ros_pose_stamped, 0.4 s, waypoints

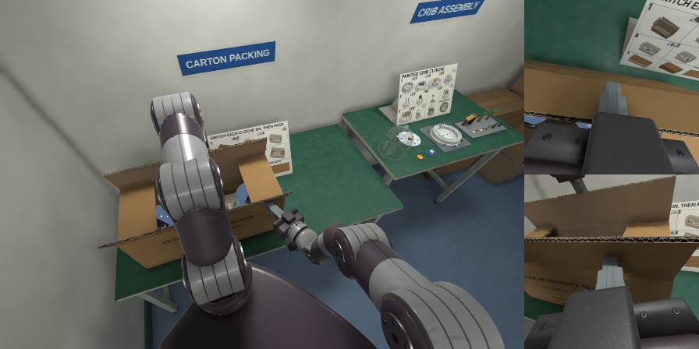R 360 261 338, 27 95 -15, 96 -28 -1, 0. L 385 625 368, 21 28 -94, 80 -60 0, 0. Base. Head 35 52. Camera 3 45 1057, 50 35 -79, 57 -82 0
right_pose: {position: {x: 0.3604, y: 0.2612, z: 0.3377}, orientation: {x: -0.609, y: -0.454, z: -0.517, w: 0.393}}
right_gripper: {position: 0.0000}
left_pose: {position: {x: 0.3851, y: 0.6248, z: 0.3684}, orientation: {x: -0.881, y: -0.438, z: -0.158, w: 0.079}}
left_gripper: {position: 0.0000}
base: {forward: 0.0000, left: 0.0000, turn_left: 0.000}
head: {pan: 0.609, tilt: 0.909}

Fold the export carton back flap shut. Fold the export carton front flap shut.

right_pose: {position: {x: 0.4061, y: 0.3230, z: 0.3502}, orientation: {x: -0.654, y: -0.463, z: -0.486, w: 0.349}}
left_pose: {position: {x: 0.3422, y: 0.5688, z: 0.3306}, orientation: {x: -0.888, y: -0.442, z: -0.114, w: 0.056}}
left_gripper: {position: 0.0010}
base: {forward: -0.0001, left: -0.0001, turn_left: 0.000}
head: {pan: 0.607, tilt: 0.909}
